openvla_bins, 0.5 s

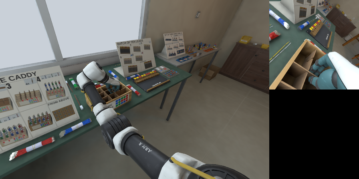R -143 15 745, -7 78 62, 75 -37 55, 0, tips 16 41 124, 25 54 125, 6 54 125, -10 40 61, -20 38 54. Base. Head -40 32. Camera 1338, 9 -79 -61

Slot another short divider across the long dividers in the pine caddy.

128 128 128 128 128 128 37 127 113 130 129 137 129 128 137 129 128 128 130 128 128 131 128 128 128 128 128
